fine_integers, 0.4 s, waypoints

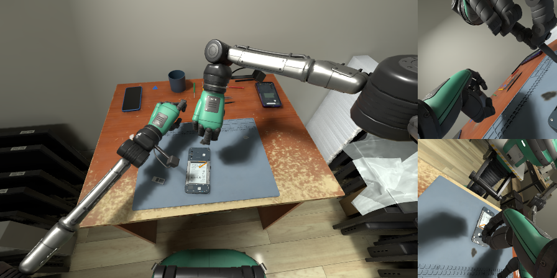R 466 -7 850, 7 10 -99, -99 14 -6, 0, tips 13 38 125, 21 48 122, 4 54 123, -9 33 67, -19 34 62. L 582 95 824, 73 -26 -63, -52 38 -76, 10, tips 17 -29 107, 18 -65 108, 6 -43 74, -10 -40 66, -21 -40 60. Base. Head 0 44. Camera 149 1 1257, 60 0 -80, 0 -100 0
46555,-652,84965,-19783,22816,407,0,1304,3808,12454,2062,4814,12248,413,5382,12266,-879,3258,6727,-1929,3408,6234,58245,9475,82393,-12081,21022,-8732,1043,1731,-2887,10656,1775,-6536,10808,590,-4324,7389,-966,-3991,6583,-2093,-3952,5952,0,0,0,25,7664

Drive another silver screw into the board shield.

46482,-690,84770,-19183,23384,299,45,1097,4606,12174,2026,4665,12203,485,4799,11953,-901,3256,6685,-1834,3420,6263,58297,9463,82461,-12076,21023,-8734,1032,1735,-2837,10682,1783,-6472,10797,584,-4333,7409,-972,-4027,6509,-2159,-3927,5875,-8,2,2,38,7662
